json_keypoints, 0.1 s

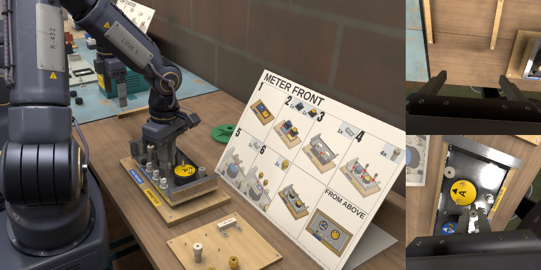R 349 -62 80, 0 0 -100, -92 -40 0, 16. L 335 238 151, 0 0 -100, 1 -100 0, 110. Base. Camera 15 -777 595, 45 74 -49, 85 -52 0
{"right": {"points": [349.3, -62.5, 199.6, 365.8, -55.0, 79.6, 332.5, -69.4, 79.6]}, "left": {"points": [334.6, 237.6, 271.3, 335.8, 172.8, 151.2, 334.6, 302.8, 151.4]}, "base": [0.0, 0.0, 0.000]}

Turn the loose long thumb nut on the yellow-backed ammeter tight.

{"right": {"points": [349.5, -60.8, 199.1, 359.0, -62.4, 79.1, 339.1, -60.5, 79.1]}, "left": {"points": [334.6, 237.4, 271.3, 335.8, 172.7, 151.2, 334.7, 302.7, 151.4]}}
